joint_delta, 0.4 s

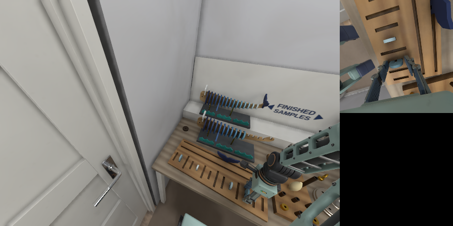R joints 23 24 9 139 -12 17 -88, 329 -78 40, 0 0 -100, 100 -8 0, 55. Torso joints 354. Base. Camera -4 173 700, 69 34 -64, 44 -90 0

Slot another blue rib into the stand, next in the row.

R497502498501498496503481 B500500500
